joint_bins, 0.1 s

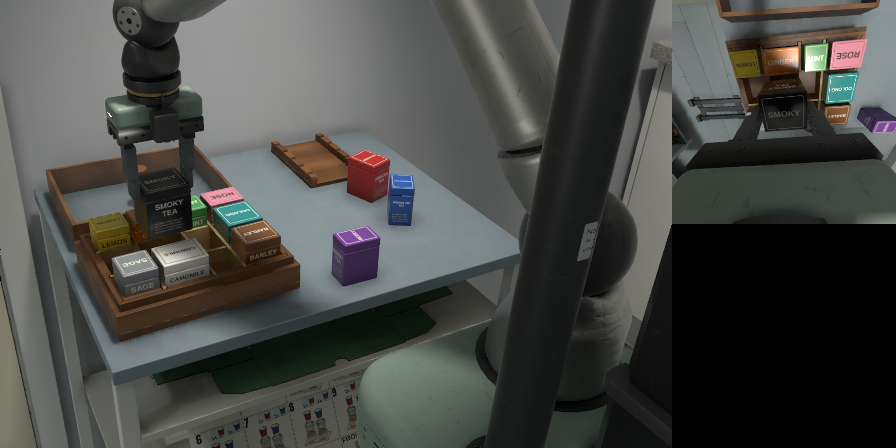R joints -28 27 10 96 -5 57 38, 468 310 156, 0 0 -100, 4 -100 0, 61. Torso joints 475. Base. Camera -416 553 620, 75 -44 -50, -48 -88 4

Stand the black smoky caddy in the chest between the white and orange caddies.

128 130 128 129 128 125 128 116 128 128 128 128
